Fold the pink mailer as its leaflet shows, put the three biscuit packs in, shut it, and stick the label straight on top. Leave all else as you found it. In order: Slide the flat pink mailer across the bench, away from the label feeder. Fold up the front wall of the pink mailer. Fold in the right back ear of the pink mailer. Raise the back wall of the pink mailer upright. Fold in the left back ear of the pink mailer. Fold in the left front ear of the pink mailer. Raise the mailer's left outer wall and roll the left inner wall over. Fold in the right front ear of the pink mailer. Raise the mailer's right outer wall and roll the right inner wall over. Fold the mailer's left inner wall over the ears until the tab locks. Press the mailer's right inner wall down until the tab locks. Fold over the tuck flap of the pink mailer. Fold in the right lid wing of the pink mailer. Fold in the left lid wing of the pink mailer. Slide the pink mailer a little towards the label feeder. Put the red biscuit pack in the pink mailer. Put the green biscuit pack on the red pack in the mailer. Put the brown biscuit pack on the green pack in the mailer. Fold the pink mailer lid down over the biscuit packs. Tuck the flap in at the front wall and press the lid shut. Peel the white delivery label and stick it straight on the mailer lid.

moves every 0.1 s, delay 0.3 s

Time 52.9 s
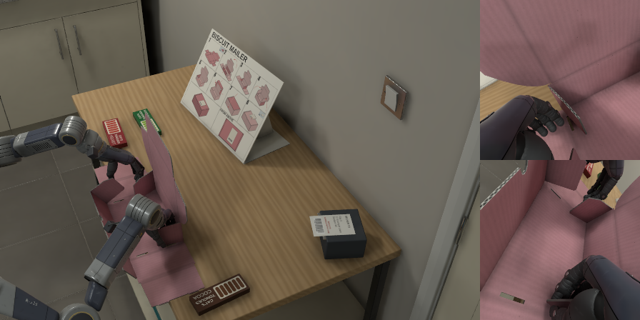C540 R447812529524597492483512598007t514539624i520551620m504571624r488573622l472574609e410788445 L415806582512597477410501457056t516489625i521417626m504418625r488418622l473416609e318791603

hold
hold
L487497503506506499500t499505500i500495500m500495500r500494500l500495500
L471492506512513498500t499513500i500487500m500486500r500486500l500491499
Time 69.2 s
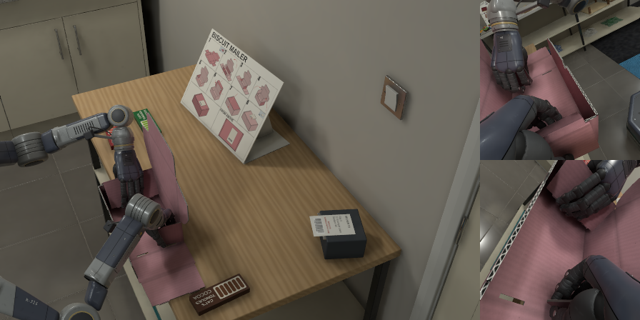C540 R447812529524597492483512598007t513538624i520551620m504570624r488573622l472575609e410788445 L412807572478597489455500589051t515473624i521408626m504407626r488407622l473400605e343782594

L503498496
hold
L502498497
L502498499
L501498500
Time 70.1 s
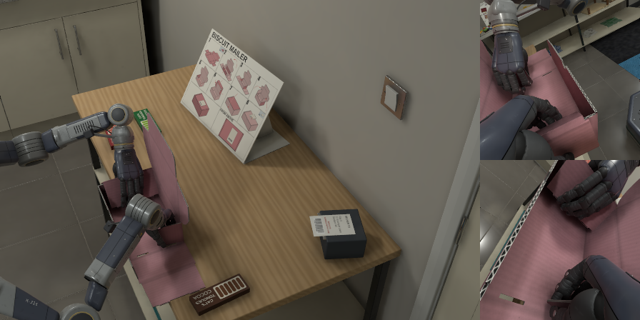C540 R447812529524597492483512598007t513539624i520551620m504570623r488573622l472574609e410789445 L412807572478597489455500589050t516472624i521407625m504406626r487406622l473400605e343782595

L499498505
L498499506t502472487i499523500m501510499
L497499506
L497498505
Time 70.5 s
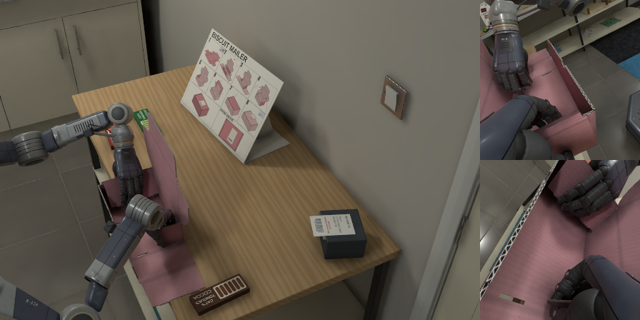C540 R447812529524597493483512598007t513539624i520551620m504570623r488573622l472574609e410789445 L411806573478597489455500589049t515468623i521404625m504403627r487403622l473400605e343782595

hold
Lt502474489r501508501
hold
L498499503
L502502496
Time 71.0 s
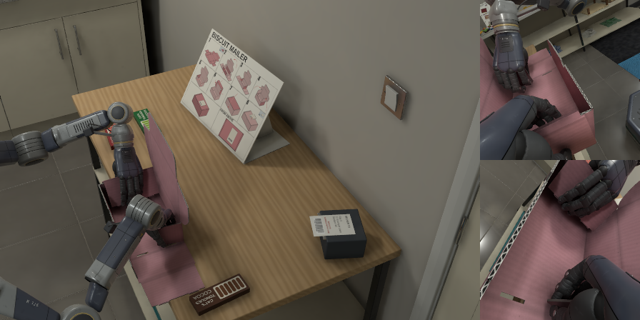C540 R447812529524597493483511598007t514539624i520551620m504571623r488573622l472574609e410789445 L411806574478597489455500589049t514466623i520403625m504401626r487401622l473400605e343782595

L505504488e504500497
L505504489
Lt503467486i499519501m501505500
L503500494t503465485i499517501
hold
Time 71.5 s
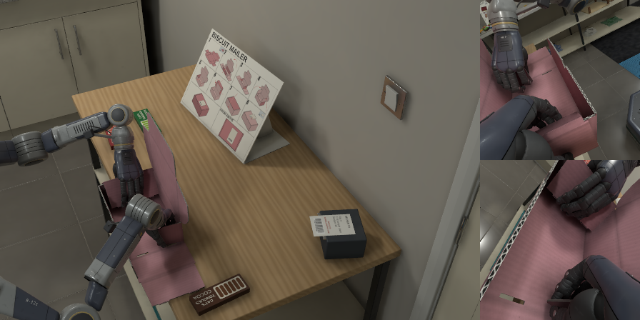C540 R447812529524597492483512598007t513538624i520551620m504570624r488573622l472575609e410789445 L412807572478597489455499589050t514472624i521408625m504407626r487406622l473400605e343782595

hold
L504499494
L504498495
L503498495
L502498496
L502498498
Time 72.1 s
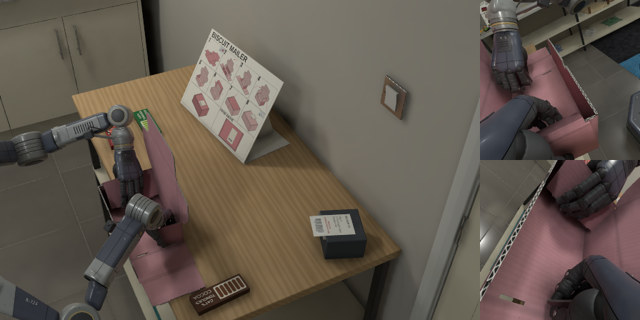C540 R447812529524597492483513598007t513538624i520551620m504570623r488573622l472574609e410788445 L412807572478597489455500589050t515472624i521408626m504407626r488407622l473400605e343782595

L501498500
L500498501
L500497502
L500497503t502469486m501507500
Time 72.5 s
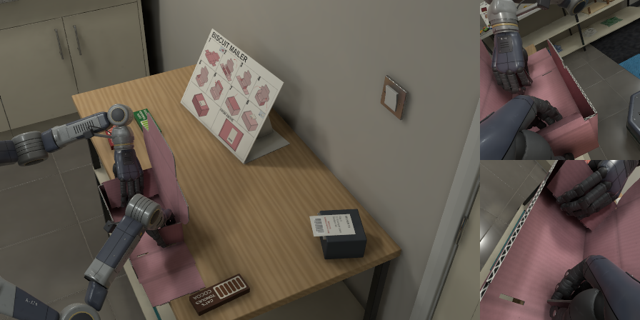C540 R447812529524597492483512598007t513539624i520551620m504570623r488573622l472575609e410789445 L412807572478597489455500589050t515472624i521408626m504406626r488406622l473400605e343782595

L499498504
L498499504t502469487i499523499m501512499
L498499505
L497498506
